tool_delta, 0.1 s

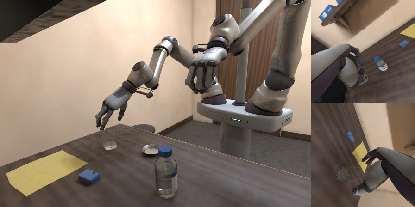R -202 231 695, -42 87 26, -53 0 -85, 93, tips 17 -3 136, 28 106 138, 6 106 138, -11 31 88. L 122 99 483, -11 98 -14, 58 17 80, 0, tips 17 -39 113, 24 -64 114, 6 -37 98, -11 -31 88. Camera 352, -1 23 97, 100 5 0

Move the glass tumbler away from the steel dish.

R501501505500500500499t500500500i501500500m500500500r500500500 Lt500500500i500500500m500500499r500500500
